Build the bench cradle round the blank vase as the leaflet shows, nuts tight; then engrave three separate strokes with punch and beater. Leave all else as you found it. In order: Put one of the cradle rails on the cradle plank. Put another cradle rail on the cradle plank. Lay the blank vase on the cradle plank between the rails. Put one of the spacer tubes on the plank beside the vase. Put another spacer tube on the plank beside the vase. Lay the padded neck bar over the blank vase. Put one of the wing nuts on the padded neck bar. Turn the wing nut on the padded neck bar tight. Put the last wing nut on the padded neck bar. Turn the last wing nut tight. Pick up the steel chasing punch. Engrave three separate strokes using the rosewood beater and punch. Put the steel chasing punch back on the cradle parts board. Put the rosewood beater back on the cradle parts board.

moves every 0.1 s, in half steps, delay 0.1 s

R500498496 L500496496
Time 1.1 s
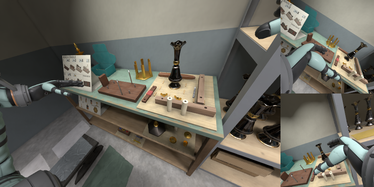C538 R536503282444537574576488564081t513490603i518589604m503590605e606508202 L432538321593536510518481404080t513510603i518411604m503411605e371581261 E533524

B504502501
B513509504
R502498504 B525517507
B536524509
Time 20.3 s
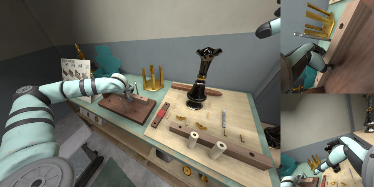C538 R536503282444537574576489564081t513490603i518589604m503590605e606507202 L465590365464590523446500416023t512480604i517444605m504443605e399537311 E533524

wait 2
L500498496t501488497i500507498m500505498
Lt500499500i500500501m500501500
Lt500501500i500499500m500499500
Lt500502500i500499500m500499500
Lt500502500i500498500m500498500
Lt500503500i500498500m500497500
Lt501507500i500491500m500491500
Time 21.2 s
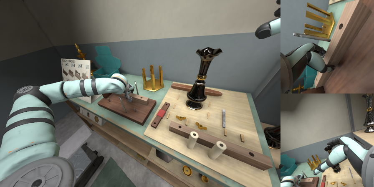C538 R536503282444537574576489564081t513490603i518589604m503590605e606507202 L466590365464590523446500416028t512482604i517441606m503441606e399537311 E533524

Lt501507500
hold
Lt500502500
Li501499500
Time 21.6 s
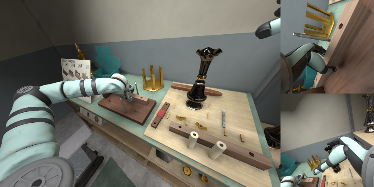C538 R536503282444537574576489564081t513490603i518589604m503590605e606507202 L466590364464590523446500416043t513489604i517433606m503433606e399537311 E533524

hold
L500496498
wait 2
R500498498 L500498498
R502500498e502498500 Le506494504
Re500492496 L500498498
R500498496e502486492 L500498498e508488504
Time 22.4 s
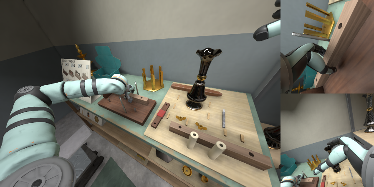C538 R536504283444537574576489564081t513490603i518589604m503590605e606508202 L466592365464590523446500416044t513489604i518432606m503432606e399537311 E533524

Re502486494 Le508490504
Re500480492 L500498498e508486502
Re500478492 Le510484502
Re500476492 Le510482502
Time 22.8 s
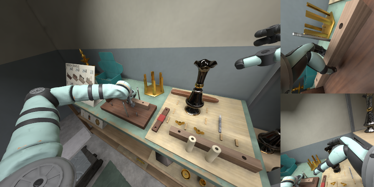C536 R539512286444537574577488563081t513490603i518589604m503590605e609512204 L469600369464590524446500416044t513489604i518432606m503432606e403542316 E533524

Re500476492 Le510484500
Re500478494 Le510486500
R500498498e498478494 L500496498e510484498
R500498498e498482496 Le508486498
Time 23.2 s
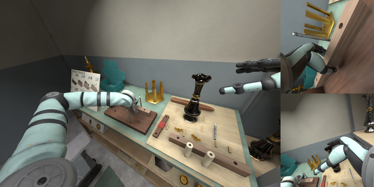C534 R543525292445537575577488563081t513490603i518589604m503590605e612518207 L474612375464590524445500416044t513489604i518432606m503432606e409550322 E533524

Re500486498 L500496496e508490498
R500496496e500488498 Le506492498
R500494496e500492498 L500494498
Re500500502
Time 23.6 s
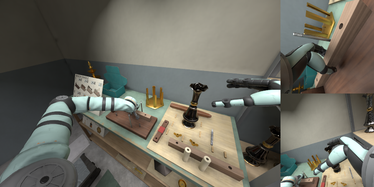C532 R546533296445537575577488563081t513490603i518589604m503590605e614523210 L477620379464590524445500417044t513489604i518432606m503432606e413555325 E533524

hold
hold
hold
hold
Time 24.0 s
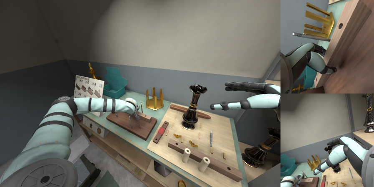C532 R546534296445537575577489562081t513490603i518589604m503590605e614524210 L477622380464590524445500417044t513489604i518432606m503432606e413556326 E533524

hold
R523498517500498500500 L496448496t500498500i500501500m500501500
R547500534500496500500 L494402492t500492499i500505499m500503499
R561504520 L499390482500500498500t500497500i500501500m500501500
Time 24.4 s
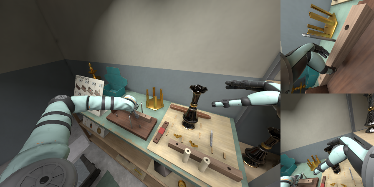C532 R550534300444537574576489563081t513490603i518589604m503590605e615525209 L476614380465590524445501417043t513488604i518433606m503433606e413554325 E533524

R564508502502504500500 L509392472498498496500t500492499i500505499m500504499
R542504494 L524404457492500488500t500503500i500499500m500501500
R514498495 L540426446485500479500
L554454444481500473500m500499500
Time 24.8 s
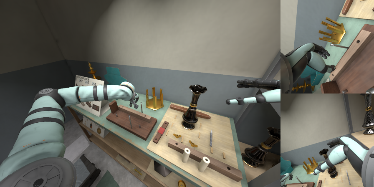C532 R560536302445537575577488562081t513490603i518589604m503590605e617530203 L480594373471594521445501417035t513484604i518436605m503436605e409544323 E533524

L564476444479500471500
L572492441477500471500
L576500435477500469500e527508515
L576506431481500471500
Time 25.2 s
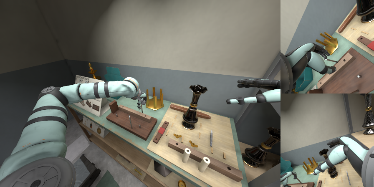C532 R560536302445537575577488562081t513490603i518589604m503590605e618530202 L496590360493600505445501416040t513487604i518434605m503435605e412543324 E533524

L575510427483502473500
L575512427485502477500
L575516427487500480500
L575518427489500486500
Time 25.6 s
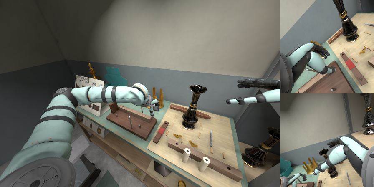C532 R560536302445537575577488562081t513490603i518589604m503590605e618530202 L514593344512599493445501416040t513487604i518434605m503435605e419547329 E533524

L575518427494500490500
L577516425
L577518427
L580520431
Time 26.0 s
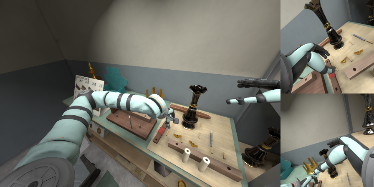C532 R560536302445537575577488562081t513490603i518589604m503590605e618530202 L532598328518598489445501416040t513487604i518434605m503435605e436554333 E533524

L582524433502500502500
L580530433504500504500
L574536433504502504500
L552550432e583530475
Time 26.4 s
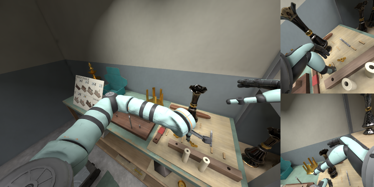C532 R560536302445537575577488562081t513490603i518589604m503590605e617530202 L550605314515598491445501416040t513487604i518434605m503435605e460559333 E533524

L530560435
L511540462
L500510488
hold
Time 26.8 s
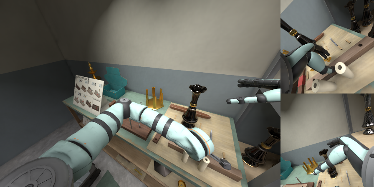C532 R560536301445537575577488562081t513490603i518589604m503590605e617530202 L556615304514599492445501417040t513487604i518434605m503435605e474566329 E533524

hold
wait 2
R496496498 L496498500
R494494498
hold
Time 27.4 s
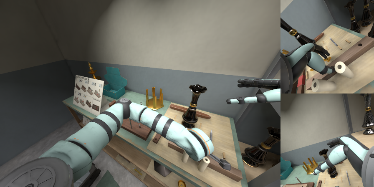C532 R560536301445537575577488562081t513490603i518589604m503590605e617529202 L556615304515599491445501417040t513487604i518434605m503435605e474566329 E533524

hold
hold
L496522500498500500500
L494546500
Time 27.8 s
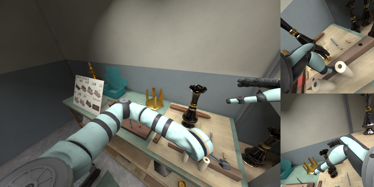C532 R559535301445537575577488562081t513490603i518589604m503590605e617529203 L556616304515599491445501417040t513487604i518434605m503435605e473566329 E533524

L494546498
L496536498
L498520498
hold
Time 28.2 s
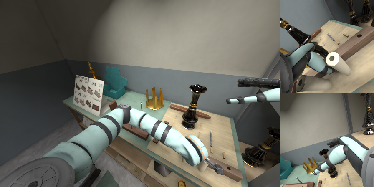C532 R559535301445537575577488562081t513490603i518589604m503590605e617529202 L555626304514598490445500417040t513487604i518434605m503435605e472573327 E533524

hold
hold
Lt500495500i500505500m500505500
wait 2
Lt500496500i500504500m500504500
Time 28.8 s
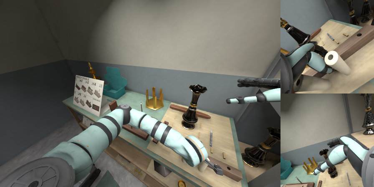C532 R560535301445537575577488562081t513490603i518589604m503590605e617529203 L555626304515598490445500417034t513484604i518438605m503438605e472573327 E533524

Li500504500m500504500
Lt500497500i500504500m500504500
Lt500497500i500499500m500499500
Li500502500m500501500
Lt501486497i499509498m500505499
Lt502476492i499517495m500509497
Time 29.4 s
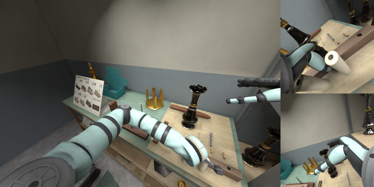C532 R559535301445537575577488562081t513490603i518589604m503590605e617529203 L555626304515598490445500417027t513481604i518441605m503441605e472573327 E533524

Lt503473490i499518494m500510496
Lt503472489i499519493m501511496
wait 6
L498486500
L496466502
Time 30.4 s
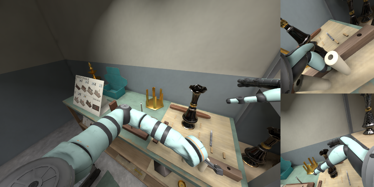C532 R560535301445537575577488562081t513490603i518589604m503590605e617529203 L555626304514598490445500417023t513478604i517443605m504443605e472573327 E533524

L490452510
L481448521
L467448537
L456444554
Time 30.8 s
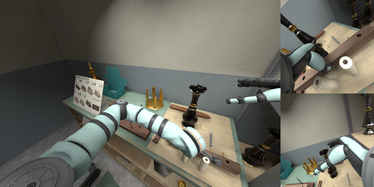C532 R559535301445537575577488562081t513490603i518589604m503590605e617529202 L552616308515598491445500417023t513478604i517443605m504443605e469568330 E533524

L446446564
L439454570e417460517
L435464572e414466509
L433470571e412474503
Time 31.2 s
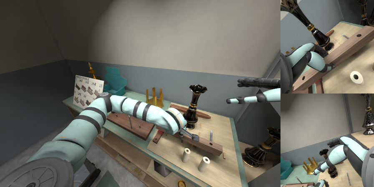C532 R559535301445537575577488562081t513490603i518589604m503590605e617529202 L540606322515598490445500417023t513478604i517443605m504443605e453560334 E533524

L430478569e412478497
L426484569
L424486567
L422490563
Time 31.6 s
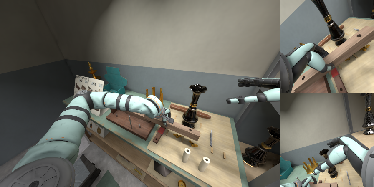C532 R559535301445537575577488562081t513490603i518589604m503590605e617529202 L524602337515598490445500417023t513478604i517443605m504443605e433554333 E533524

L418492559
L416492557
L416494553
L414496547
